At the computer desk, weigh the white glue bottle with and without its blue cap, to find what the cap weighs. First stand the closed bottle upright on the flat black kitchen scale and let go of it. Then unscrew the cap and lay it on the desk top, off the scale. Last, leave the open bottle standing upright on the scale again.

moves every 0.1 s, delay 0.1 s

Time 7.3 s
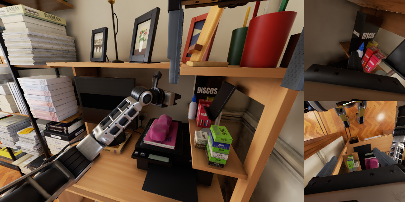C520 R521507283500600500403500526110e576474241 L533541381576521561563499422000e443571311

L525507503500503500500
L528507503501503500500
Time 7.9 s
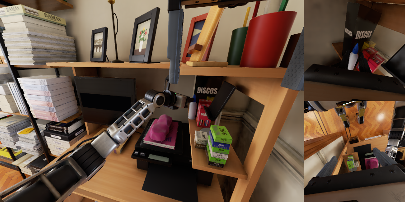C520 R521507283500600500403500526110e576474241 L546545382579521557558500419026e454568312

L511503506
L511503507
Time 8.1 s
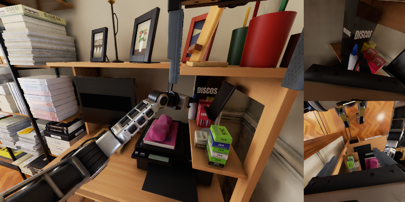C520 R521507283500600500403500526110e576474241 L550546383580521557558500418026e456567312

L510503508
L509502507
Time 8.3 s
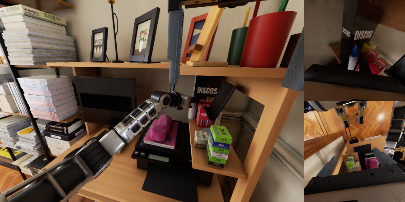C520 R521507283500600500403500526110e576474241 L553547385580521557558500418026e459566312

L506501504
L502501501500500500493
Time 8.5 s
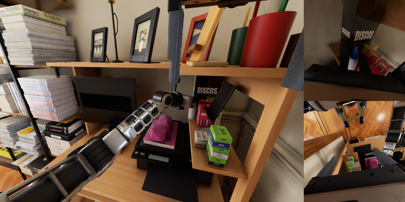C520 R521507283500600500403500526110e576474241 L555547387580521557558500418026e461565312

hold
hold
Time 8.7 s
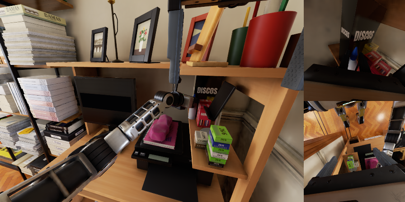C520 R521507283500600500403500526110e576474241 L555547387580521557558500418026e462565312

L500500500500500500493
hold
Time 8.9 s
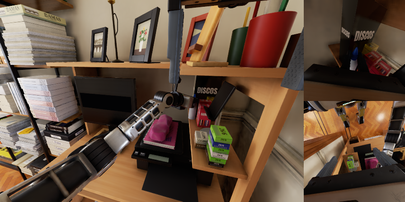C520 R521507283500600500403500526110e576474241 L555547387580521557558500418019e462565312

L500500500500500500493
L500500500500500500504
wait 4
L498495498
L494491495
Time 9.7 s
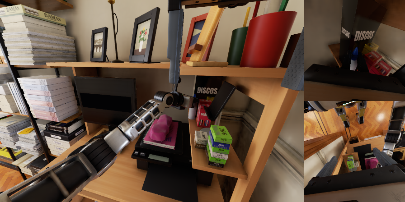C520 R521507283500600500403500526110e576474241 L555547387580521557558500418018e462565312

L485491490
L477495485
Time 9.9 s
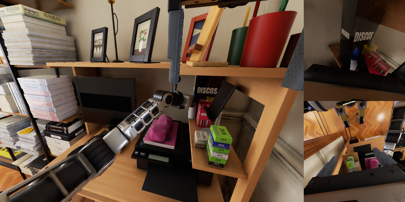C520 R521507283500600500403500526110e576474241 L555546386580521557558500418018e460565312

L471496485500498500500
L467494487500496500500
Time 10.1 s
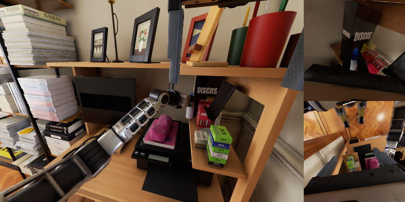C520 R522507283500600500403500526110e576474241 L549545383580521557558500419018e456567312

L458492492500492500500
L449492497500487500500
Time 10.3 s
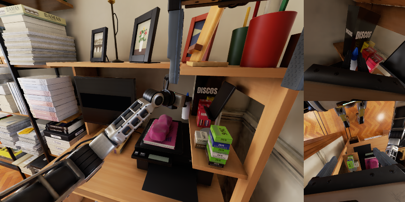C520 R522507283500600500403500526110e576474241 L542543380578521559560500420018e450570311

L444494499500485500500
L441497499500484500500
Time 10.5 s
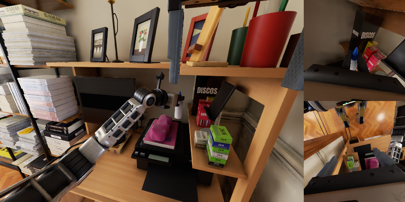C520 R521507283500600500403500526110e576474241 L532542379572521566567500426018e443573310

L440500498500484500500
L440502497500484500500
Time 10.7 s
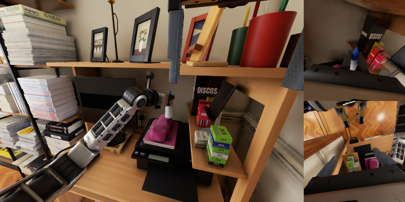C520 R521507283500600500403500526110e576474241 L519541379564521574575500434018e437575308

L440504496500484500500
L440505494500485500500
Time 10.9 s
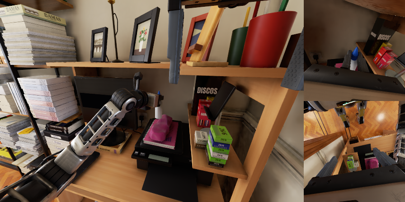C520 R521507283500600500403500526110e576474241 L506541378555521581582500443018e430578305

L442511495500485500500
L444518497500485500500
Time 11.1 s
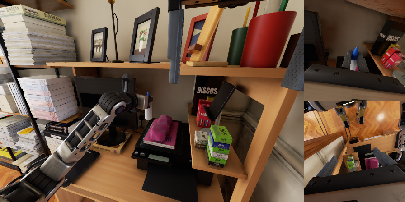C520 R521507283500600500403500526110e576474241 L494542377546521586588500453018e423580302

L448527501500486500500e470512473
L451534504500486500500e473513470
